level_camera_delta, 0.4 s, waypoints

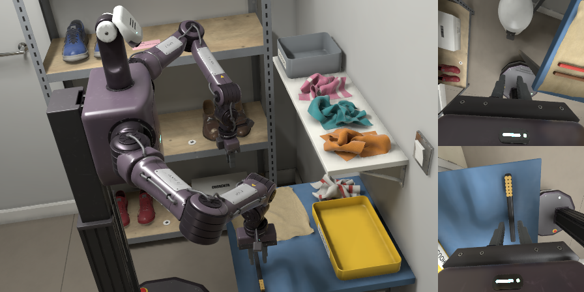R 11 1165 1071, 0 100 1, -100 0 -9, 28. L -59 1134 1528, 0 100 0, 30 0 -95, 25. Base. Camera 1207, -5 57 82, 100 9 0

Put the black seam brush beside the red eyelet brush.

R500516486500500500500 L500501501 B500499500
